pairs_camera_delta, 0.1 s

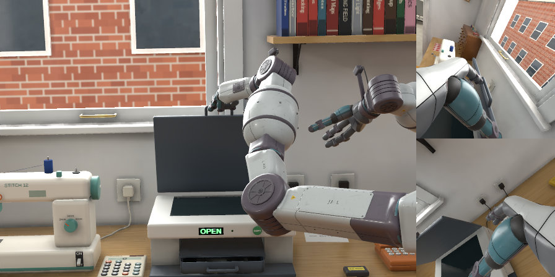R 333 -15 2030, -84 44 32, 45 22 87, 119, tips 21 -14 152, 30 130 154, 6 130 155. L 77 -96 2120, 2 44 90, 100 -2 -1, 80, tips 21 9 153, 22 -128 153, 9 -55 93. Camera 734, -2 -98 -17

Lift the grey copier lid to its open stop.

R: position x=+0 y=+0 z=+0 | L: position x=-1 y=+2 z=-10 rotation rx=+0.0 ry=+0.5 rz=+0.1 grip=+1 thumb thumb_x=+1 thumb_y=+1 thumb_z=+0 index index_x=+1 index_y=-6 index_z=-3 middle middle_x=+0 middle_y=+0 middle_z=-1
